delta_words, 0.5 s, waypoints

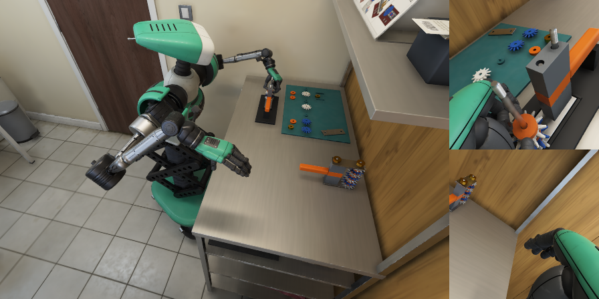R 13 558 470, 30 95 -9, 91 -31 -27, 96, tips 15 -12 123, 21 106 124, 4 106 125, -13 107 122, -28 104 102. L 264 751 1213, -22 95 -24, -73 1 69, 16, tips 17 -25 106, 17 -68 107, 6 -44 68, -10 -42 61, -21 -40 54. Base. Camera 815, -1 71 70, 100 1 0

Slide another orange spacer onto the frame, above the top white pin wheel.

R right 0 ccw 1t500500500 L left 1 away 1 tipaway 0 open 1t501503508i498494510m500500500r500500499l500500500 B500500500
